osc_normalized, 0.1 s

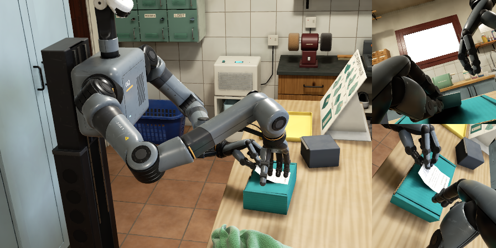R 605 -228 991, -7 -24 -97, 20 95 -25, 96, tips 17 -13 122, 29 102 125, 6 107 124, -18 107 121. L 562 -75 943, 74 -40 -54, -63 -12 -77, 0, tips 17 -38 124, 24 -51 125, 6 -54 124, -13 -41 60. Base. Camera 703 -1454 1688, -25 89 -39, 97 24 -5

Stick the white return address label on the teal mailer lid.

[0.010, 0.110, -0.028, 0.000, -0.007, 0.007, -1.00, 0.000, 0.000, 0.000, 0.000, 0.000, 0.000, 0.000, 0.000, 0.000, 0.000, 0.000, 0.000, 0.008, 0.003, 0.000, 0.001, 0.000, -0.014, 1.00, 0.000, 0.000, 0.000, 0.000, 0.000, 0.000, 0.000, 0.000, 0.000, 0.000, 0.000, 0.000, 0.000, 0.000, 0.000]
